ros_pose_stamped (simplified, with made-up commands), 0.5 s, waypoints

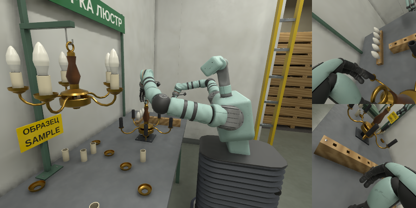R 462 -439 122, 0 0 -100, 50 87 0, 46, tips 13 10 105, 20 68 105, 5 68 106. L 596 -9 262, 0 0 -100, -63 78 0, 51, tips 14 -4 105, 20 -68 106, 6 -68 105. Base. Camera 246 971 498, 25 -94 -24, -96 -26 2
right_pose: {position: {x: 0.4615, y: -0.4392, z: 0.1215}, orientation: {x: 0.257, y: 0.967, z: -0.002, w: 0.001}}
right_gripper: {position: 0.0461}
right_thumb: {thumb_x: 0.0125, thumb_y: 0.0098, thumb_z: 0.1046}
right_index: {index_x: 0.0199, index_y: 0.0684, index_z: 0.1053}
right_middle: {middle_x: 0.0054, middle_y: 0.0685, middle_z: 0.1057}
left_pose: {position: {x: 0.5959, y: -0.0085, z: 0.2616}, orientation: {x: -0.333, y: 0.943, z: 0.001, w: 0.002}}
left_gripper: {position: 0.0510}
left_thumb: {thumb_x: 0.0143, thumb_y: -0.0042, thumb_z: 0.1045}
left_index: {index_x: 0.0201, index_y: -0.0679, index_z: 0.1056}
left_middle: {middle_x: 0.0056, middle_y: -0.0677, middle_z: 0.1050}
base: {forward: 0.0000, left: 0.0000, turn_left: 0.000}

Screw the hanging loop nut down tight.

right_pose: {position: {x: 0.4622, y: -0.4399, z: 0.1208}, orientation: {x: 0.257, y: 0.966, z: -0.002, w: 0.003}}
right_gripper: {position: 0.0463}
right_thumb: {thumb_x: 0.0122, thumb_y: 0.0090, thumb_z: 0.1046}
right_index: {index_x: 0.0197, index_y: 0.0684, index_z: 0.1053}
left_pose: {position: {x: 0.5948, y: -0.0157, z: 0.2605}, orientation: {x: -0.220, y: 0.976, z: -0.002, w: 0.000}}
left_gripper: {position: 0.0373}
left_thumb: {thumb_x: 0.0109, thumb_y: -0.0210, thumb_z: 0.1036}
left_middle: {middle_x: 0.0056, middle_y: -0.0678, middle_z: 0.1050}
base: {forward: -0.0001, left: -0.0005, turn_left: 0.000}
